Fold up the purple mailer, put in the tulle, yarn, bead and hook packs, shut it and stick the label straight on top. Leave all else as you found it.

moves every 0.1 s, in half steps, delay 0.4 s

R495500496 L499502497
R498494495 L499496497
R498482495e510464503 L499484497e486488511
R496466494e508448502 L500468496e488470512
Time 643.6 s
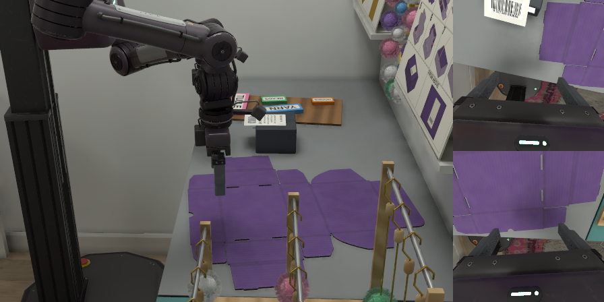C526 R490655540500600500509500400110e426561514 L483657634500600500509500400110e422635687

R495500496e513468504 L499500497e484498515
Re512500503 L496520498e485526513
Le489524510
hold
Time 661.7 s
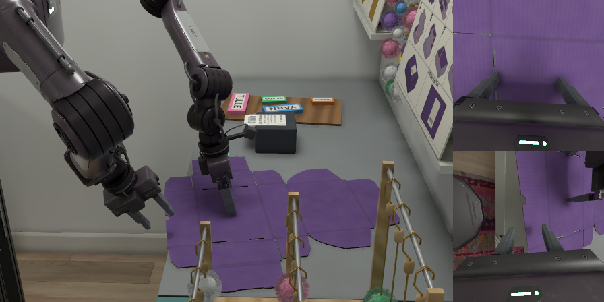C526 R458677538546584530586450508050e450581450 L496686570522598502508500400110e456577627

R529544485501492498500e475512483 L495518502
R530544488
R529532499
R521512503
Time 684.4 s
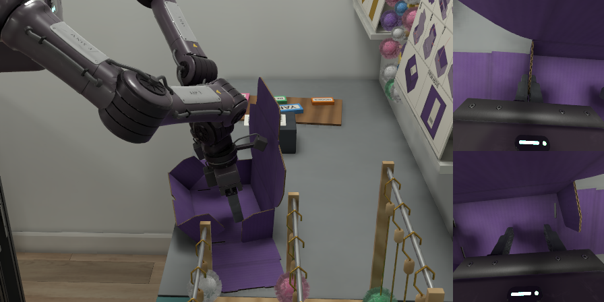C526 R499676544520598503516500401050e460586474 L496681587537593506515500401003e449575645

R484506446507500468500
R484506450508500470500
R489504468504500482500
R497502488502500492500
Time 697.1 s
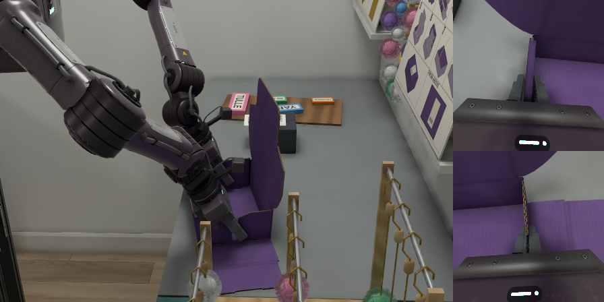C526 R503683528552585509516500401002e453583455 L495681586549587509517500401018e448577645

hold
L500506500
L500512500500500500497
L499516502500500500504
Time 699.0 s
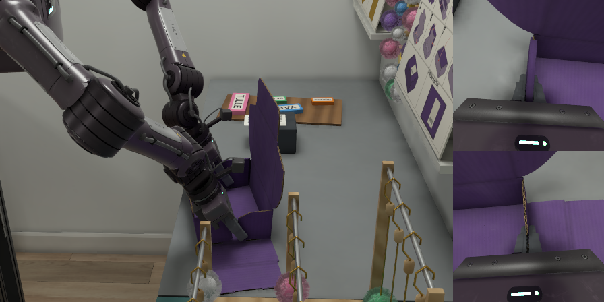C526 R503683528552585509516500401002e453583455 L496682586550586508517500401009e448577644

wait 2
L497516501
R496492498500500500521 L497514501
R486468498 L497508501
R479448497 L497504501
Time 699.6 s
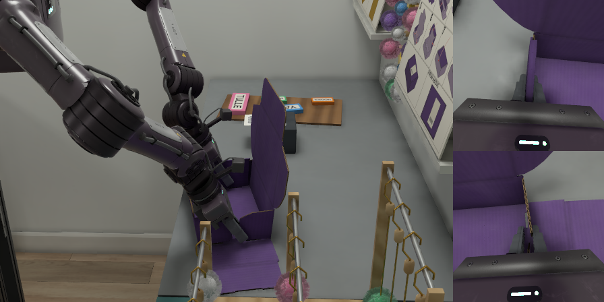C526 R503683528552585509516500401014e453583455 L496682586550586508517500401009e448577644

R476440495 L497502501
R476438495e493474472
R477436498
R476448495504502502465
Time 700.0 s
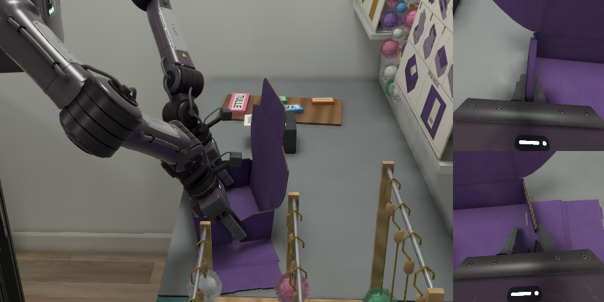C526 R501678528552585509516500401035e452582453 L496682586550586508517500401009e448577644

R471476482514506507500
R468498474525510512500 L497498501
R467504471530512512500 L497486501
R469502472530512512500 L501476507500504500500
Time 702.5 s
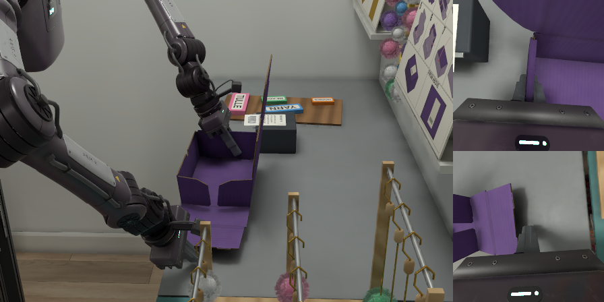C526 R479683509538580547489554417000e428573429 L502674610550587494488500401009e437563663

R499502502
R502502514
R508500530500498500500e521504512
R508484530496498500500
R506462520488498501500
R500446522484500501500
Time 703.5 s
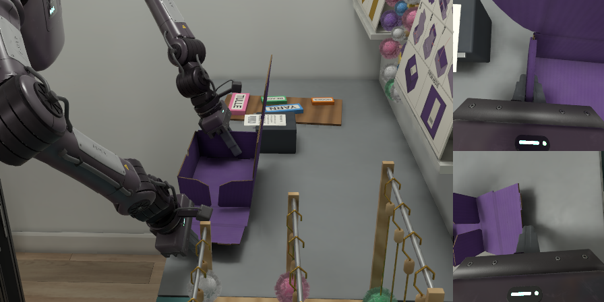C526 R480679514537582544489551414000e431573431 L502674611550586495488501401009e437563663

R505468558470500503500e586528579 L497500492
R505482563472500502500e587534600
R505494563477500502500e575534607
R499514524496500500500
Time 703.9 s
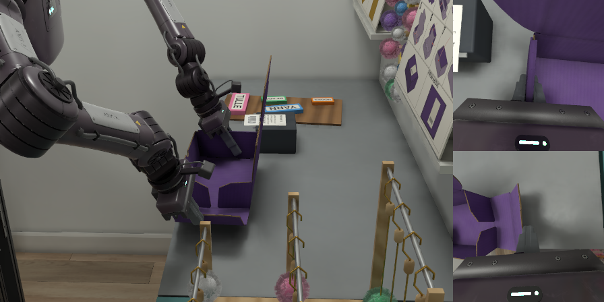C526 R481667519535588531488538408000e437571433 L502674611550586496488502401009e437563663

R495532478521500499500
R491554454535500497500e416488407
R492568456540500495500e415500428
R498576477540500495500e442510463
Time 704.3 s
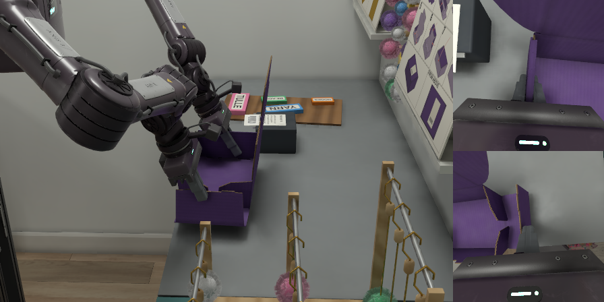C526 R482661533532594511488515402000e454578452 L502675610550586495488501401009e437563663

R502574501537500493500e469520492
R507548523525500494500
R507518537515500496500
R507492532508500497500
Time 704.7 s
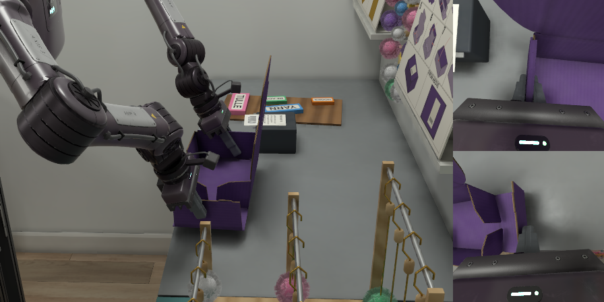C526 R481672527534589529488535407000e440578438 L501674609550586494487500401009e437563663

R502476523
R503464521
R503460526
R503460535 L496502485
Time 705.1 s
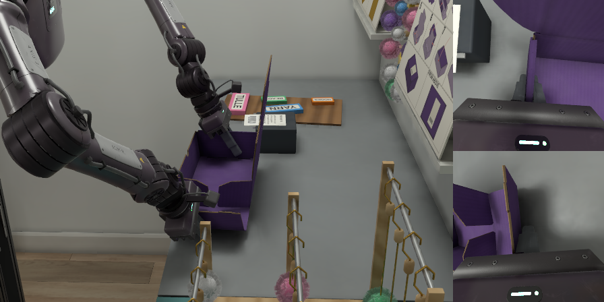C526 R483682530537581546489553416000e436582439 L502674611550586495488501401009e437563663

R503462544500498500512 L496506485
R500478542497498501500 L494512486
R493494537497500501525e523508522 L494518488
R493504532496500498500e522510524 L496522489
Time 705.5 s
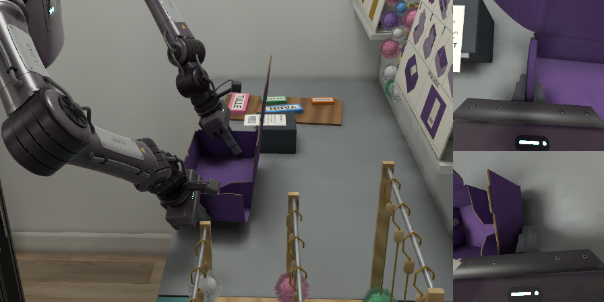C526 R484675533537581546489553416000e437581438 L502674612551586497489503401009e437563663

R497506530496500498530 L496522489
R498500517496500500500 L497520492
R499492506495500502511 L497518496
R498486517495500502500 L498512499
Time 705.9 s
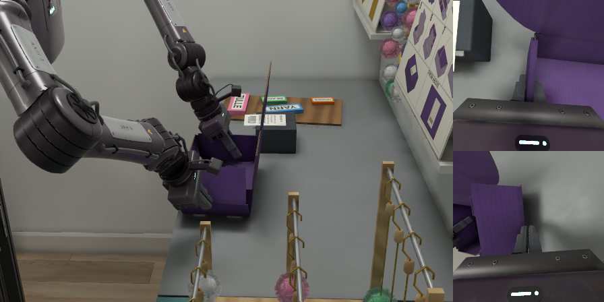C526 R484670541537582545489551415010e440582441 L502677611550586497488504401010e438564662

R500486533496500500500
R502496543493500501500
R504506546493500501500
R503506535496500500500
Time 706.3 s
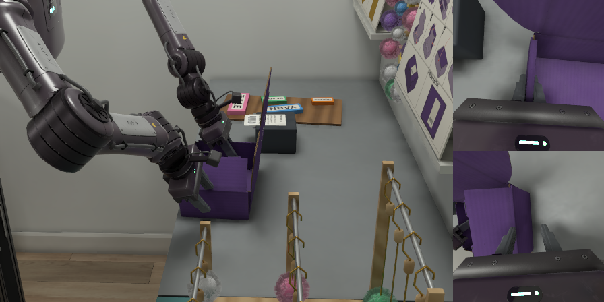C526 R484669545537583542489549413050e443583444 L501682610550586493487500401009e438567660

hold
hold
hold
R515512501487502498500e521500530
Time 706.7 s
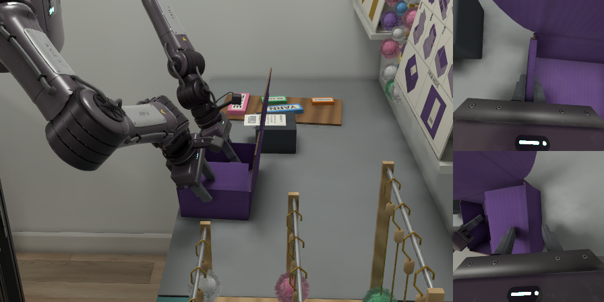C526 R485667553536585539489545411049e448587452 L501682610550586493487500401009e438567660

R531520504473504496500
R533524505466504493500
R521532501464504492494
R515536496462504491500
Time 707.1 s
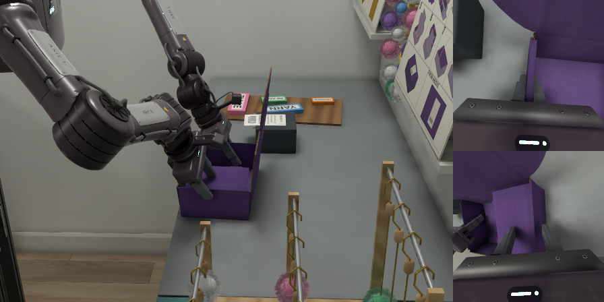C526 R485667555536585538489544411050e448587454 L501682610550586493487500401009e438567660

R512538493460504490486
R511536490468502489500
R511532486477500489486e510504545
R510526485486500491500
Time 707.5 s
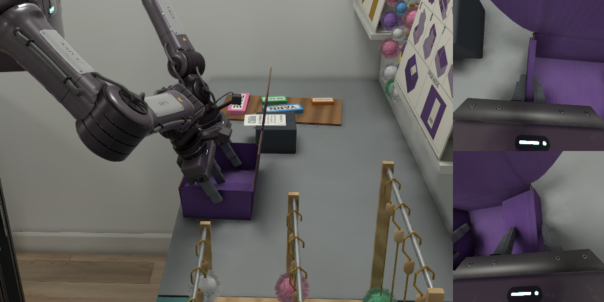C526 R491672556540590517488524404050e454591467 L501682610550586494488500401009e439567660

R505518485496502494491
R502510483
R500504482498500499500
R501504485497500501490 L499502497500502500509
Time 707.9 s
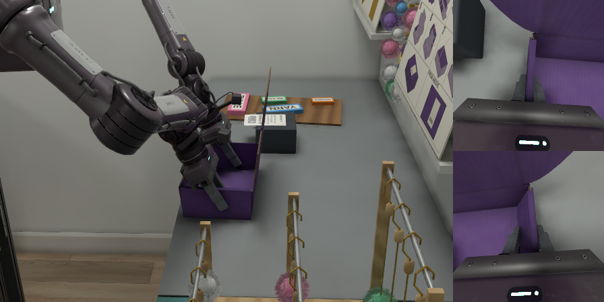C526 R494679554548588496488501401027e456594480 L501682610550586494488500401009e439567660

R501504489498500499491
R499504497500500500497
L497502501
hold
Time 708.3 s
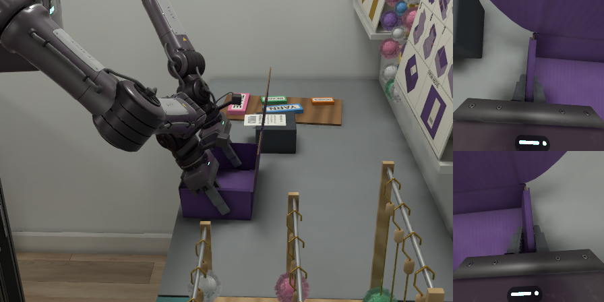C526 R494681552550587495488501401019e457593480 L501682610550587494488500401009e439567660

hold
hold
hold
R499506497 L497504501
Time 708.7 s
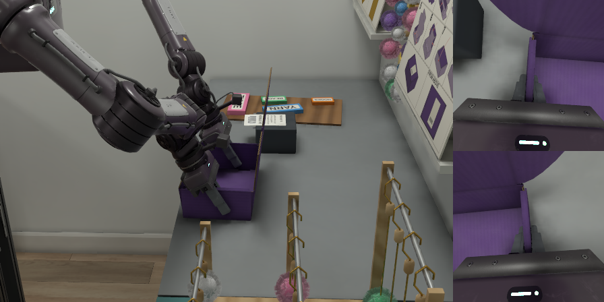C526 R494681551550587494488500401009e457593479 L501682610550587494488500401009e439567660

R500514496 L497506501
R500522496 L497512501
R500530496 L497520501
R500534496 L497526501
R500536496 L497530501
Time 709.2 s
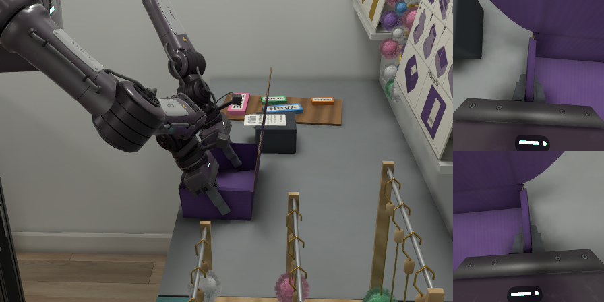C526 R494681551550587494488500401009e457593479 L501682610550587494488500401009e439567660

R500538496 L497534501
R500540496 L499536502
R500540496 L499536502
L499536502
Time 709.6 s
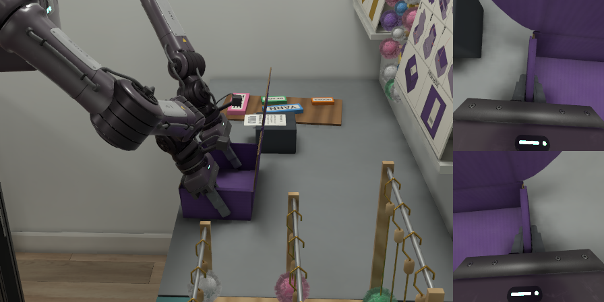C526 R494683551550586494489500401010e457593480 L501683610549587494488500401010e439568659

R500538496499502497505 L500536500500502496510
L500536500498502495505
hold
hold
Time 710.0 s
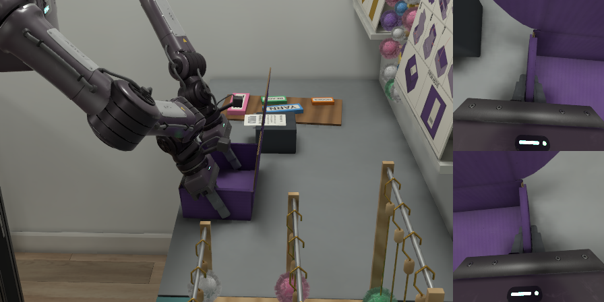C526 R494683551549587495488500401009e457594481 L501684610548588495488500401010e440569658

hold
hold
L502534501
hold
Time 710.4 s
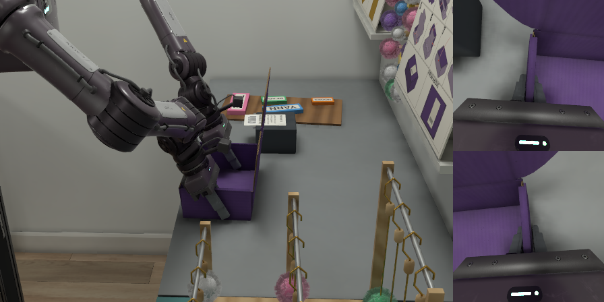C526 R494684552548588495488501401014e456594481 L501684610548588495489500401010e440569658

hold
hold
R503528493 L501528503
R503518493 L501518503
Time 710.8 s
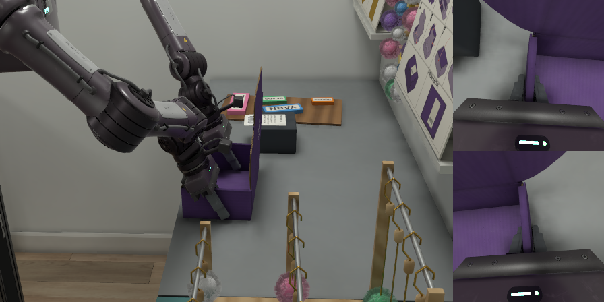C526 R494684552547588495488501401015e456594480 L501684609547588494488500401015e440569658

R505506494e506492501 L501508503e498494504
R504496495 L501498503
R504492495 L502494501
L500494500
hold
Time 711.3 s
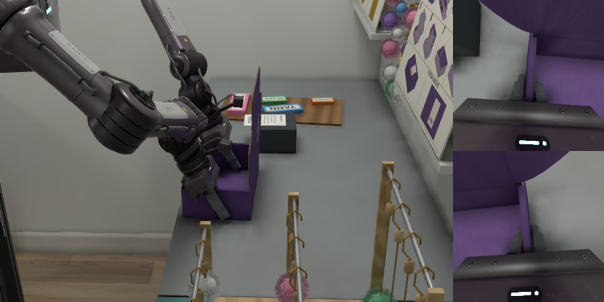C526 R494684551546588495488501401015e456594480 L501684610547588494488499401015e439569659

hold
hold
hold
L501504498
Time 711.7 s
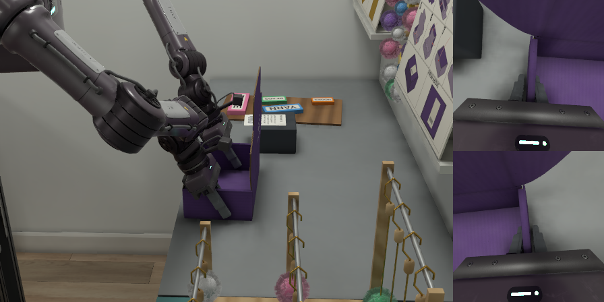C526 R495683551549587494487500401015e456594479 L501683610549587494488500401015e439567660

R496506498 L500504496
hold
hold
hold
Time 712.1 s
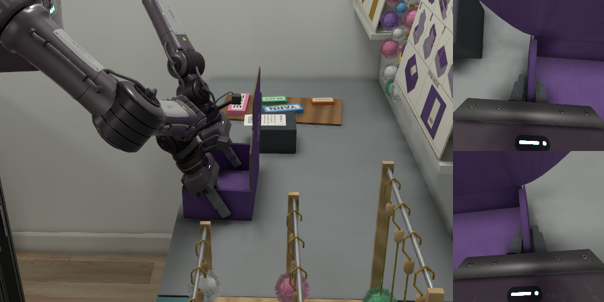C526 R495682551550587494487500401015e457593479 L501682610550586493488500401015e439567660

R486460502500500500516 L485448499500500500515
R474416503 L471398504502502501540e462436551
R470402499 L469388523502512501540e447428555
R469408490502500501530e427562491 L471406542504522502540
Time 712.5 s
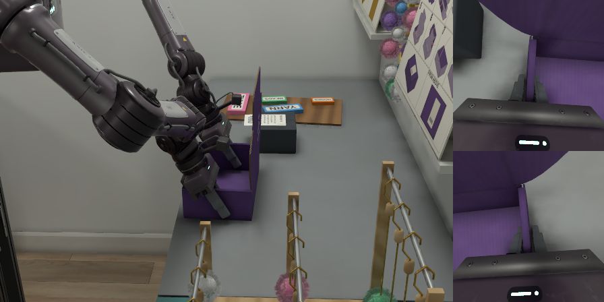C526 R494683551550587494487500401015e456593479 L501682610550586493488500401015e439567660

R467430462506500501500e410556461 L480440575506538505540
R460456430511500501500e415526419 L486476602510556507537e417474538
R456472412514500502500e441484387 L491494611510564507500
R454480407516498503500e471438371 L493498607509564509500
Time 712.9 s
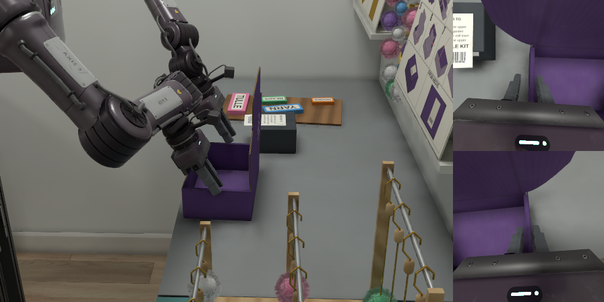C526 R489665552549587495488501401026e451598476 L496663613549587491482501402036e431557669

R454486407516498503500 L499500590509564509500
R451488408518498504500 L502504574510564507500
R448486409518498504500 L502506561510564507500
R450484414518498504500 L502508552510564507500e551502482
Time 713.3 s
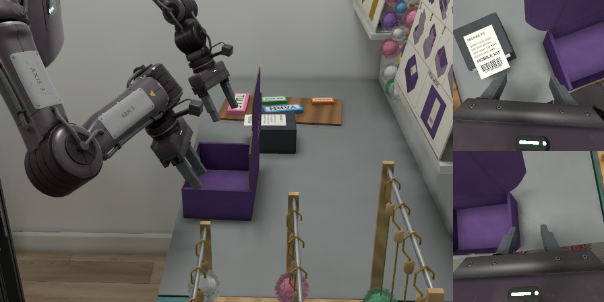C526 R480655537548588503488510401045e434603460 L494657635538590479443505418080e415550677

R467490444513498502500 L506506547510564507500e559508475
R487498481 L505510545510564507500e567506468
L508512544510564507500e572510461
L510514540510560507500e570514456
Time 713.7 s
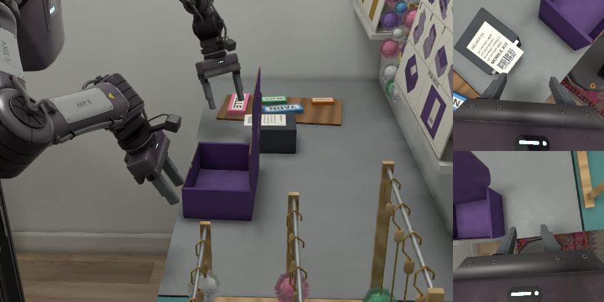C526 R469651518545588515489522403045e426578431 L494657651520593471411505455080e418548676

L507508523507538503500e548506470
L501500507504514500500e516504490
hold
hold
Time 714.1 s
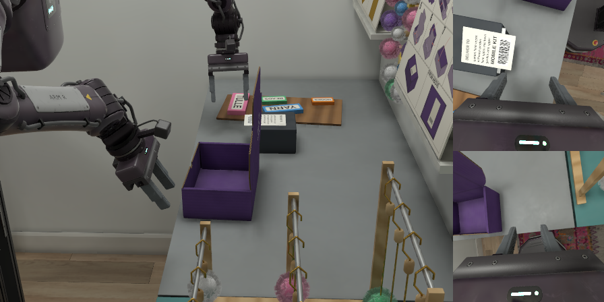C526 R467649513545588519490526404045e419567424 L496659660503596471400502497080e431550670

hold
hold
R501504498
R499504497
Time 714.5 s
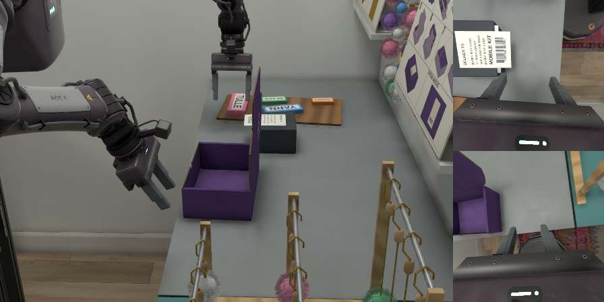C526 R467649513545588518490525404045e419567424 L497659663497597474401500514080e436551666

hold
hold
hold
hold
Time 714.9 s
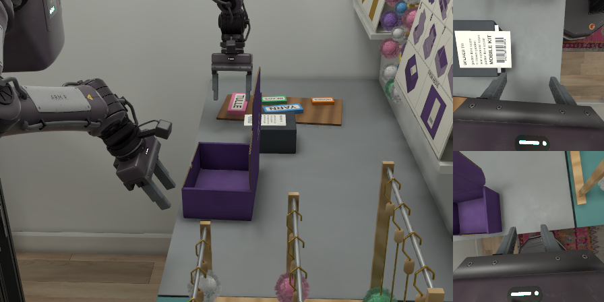C526 R467649513545588518490525404045e419567424 L497659663497597474401500514080e437551666

hold
R499504497 L496502498 B500501499
L494502499 B500502498
R499502497500498500500 L491502500500498500500 B500503496
R501502498 L489500499 B500504495
R502504496500498500500 L489500499500498500500 B500505493
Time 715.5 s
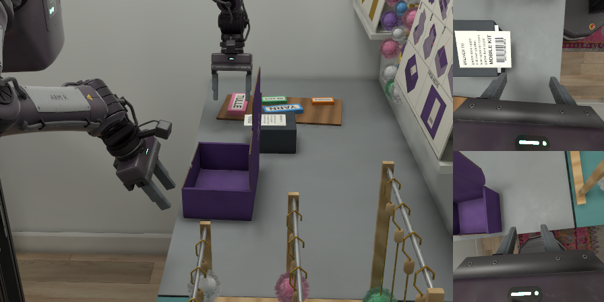C526 R467649513545588518490525404045e419567424 L497659663497597474401500514080e436551666

R502504496501496498500 L487500500500496500500 B500506492
R504504495501496498500 L485502499500496500500 B500507491
R504504495500496500500 L484502501500496500500 B499508490
R504502495500496500500 L482502500500496500500 B499509489
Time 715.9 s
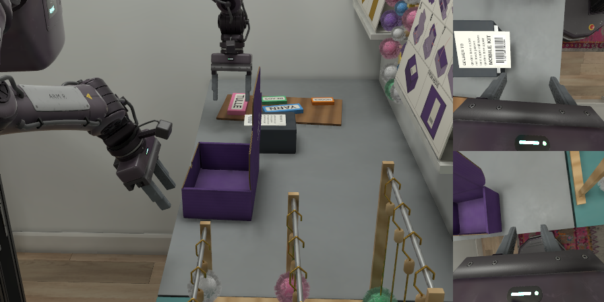C526 R467649513544588518490525404045e418567425 L497659663497597474401500514080e436551668

R506502496500496500500 L480500499500494500500 B500510488
R507502495500494500500 L478500500500494500500 B500511486
R510502494500494500500 L478502500500494500500 B500511485
R507504495500494500500 L476502499500494500500 B500512484
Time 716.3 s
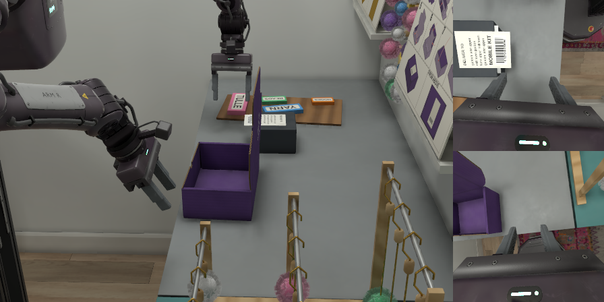C526 R467650513545587519490526404045e414566427 L497659663497597474401500514080e436551671

R508504493500494500500 L474500499500494500500 B500513484
R510502494500492500500 L474500499500494500500 B500514483
R510502494500492500500 L472502502500492500500 B500514482
R510502494500492500500 L473502500500492500500 B499514481
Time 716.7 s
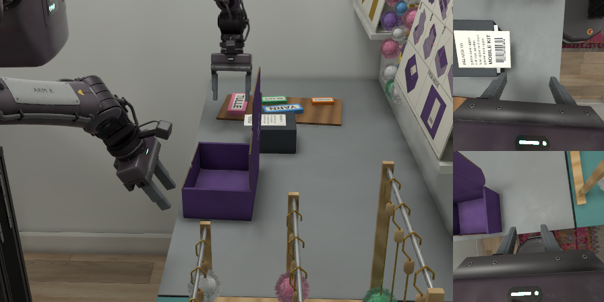C526 R467649513545588518490526404045e409565430 L497659663497597474401500513080e436550677

R512502494501492498500 L471500500500492500500 B499515481
R511502492501492498500 L470500499500492500500 B500516480
R511502492500492500500 L468502502500492500500 B500516479
R512502493500492500500 L469502501498492499500 B500516479
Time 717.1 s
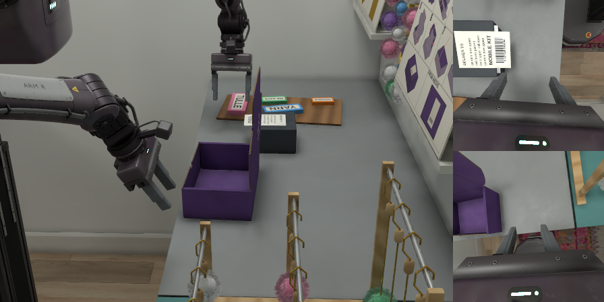C526 R467650513544588518490525404045e402564434 L497659663497597475401500513080e437550683

R514502494500492500500 L469502501500492500500 B500517479
R512502493500492500500 L467502500500492500500 B500517479
R512502493500492500500 L467502500500492500500 B499517478
R512502493500492500500 L466500501500492500500 B499517478
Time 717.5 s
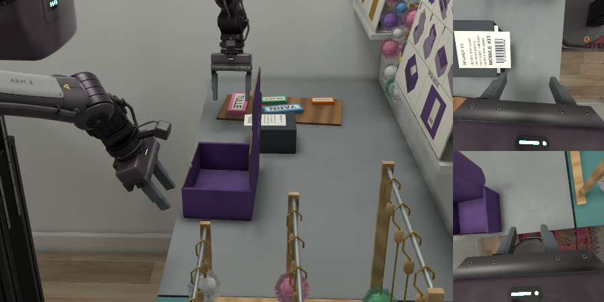C526 R467650513545587519490526404045e394563439 L497659663497597475401500513080e438549690

R512502493500490500500 L469500501500492500500 B500517478
R512502493500490500500 L469500501500492500500 B500517479
R514504494500492500500 L470502499500492500500 B500517479
R512502493500492500500 L469502501500490500500 B500516479
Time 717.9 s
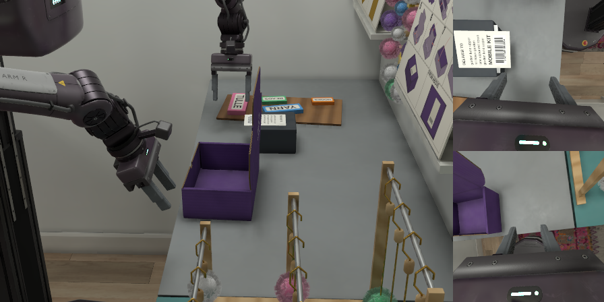C526 R467650513545588518489526404045e387563446 L497660663497597475401500514080e440549697

R512500493500492500500 L469500501500492500500 B500516479
R511502492500492500500 L469500501500492500500 B499516480
R511504492500492500500 L469502501500492500500 B499516480
R512502494501492498500 L469502501500492500500 B500515480
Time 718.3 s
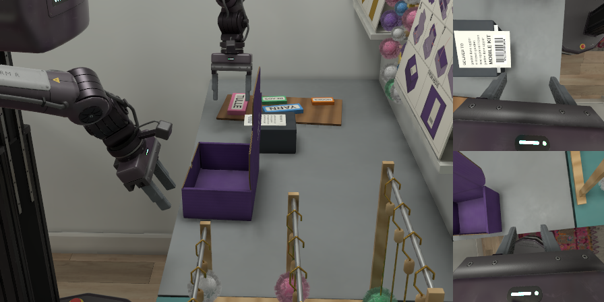C526 R467650513544588519490526404045e381564453 L497659663497597475401500514080e443548703

R512502494501492498500 L471500500500492500500 B500514481
R510502494500494500500 L476502499500494500500 B500514482
R508502493500494500500 L476502499500494500500 B500513483
R511502492500494500500e512496497 L474500499500494500500 B500512484
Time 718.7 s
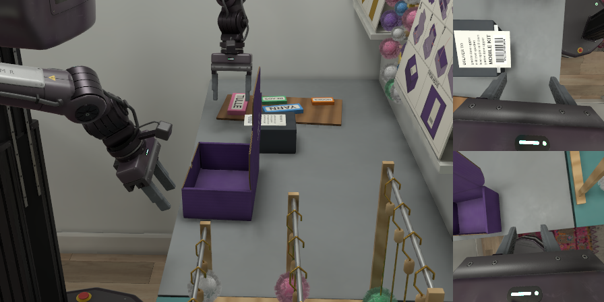C526 R467650513544588519490525404045e376564461 L497659663497597475401500514080e446548709

R513504486502494501500 L479498492500494500500 B499512486
R516508476502494501500 L485498484502494501500 B499511486
R514512480502494501500 L488500483502494501500 B500510486
R512508488 L486502491 B500509487
